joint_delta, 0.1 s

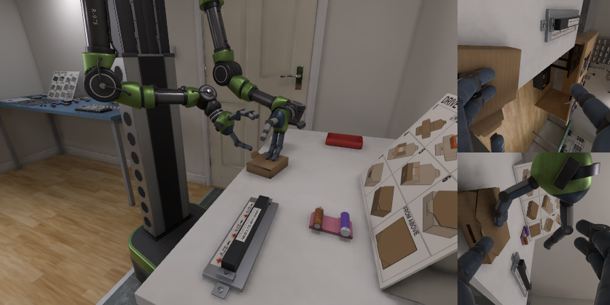R joints -64 -13 98 -40 -69 75, 415 33 117, 99 -1 -14, 14 -1 99, 100, tips 0 -59 145, 12 58 147, -12 58 147. L joints 1 7 66 95 -89 72, 498 8 89, 7 -82 -58, 3 -57 82, 90, tips 0 54 146, 12 -54 146, -12 -54 146. Torso joints 699. Base. Camera 828 -599 355, -58 72 -38, 78 62 -2

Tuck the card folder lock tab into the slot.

R500503496497499502500t500499500i500500500m500500500 L502507466503495480534t500500500i500467491m500465489 T499
